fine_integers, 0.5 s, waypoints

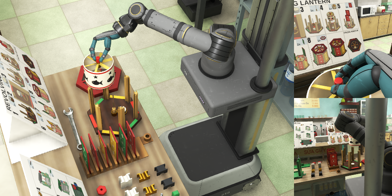R 548 -29 302, 48 59 -66, 78 -62 1, 10, tips 13 28 105, 17 50 105, 3 50 106. Base. Camera 826 1087 1507, -24 -57 -78, -93 37 1
54849,-2935,30181,-23181,-11255,-10657,965,1255,2769,10484,1736,4980,10506,321,5008,10592,0,0,0

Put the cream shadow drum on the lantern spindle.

51778,2304,21851,-21809,-12884,-9920,0,1244,3513,10293,1720,4666,10406,375,4666,10432,25,21,4
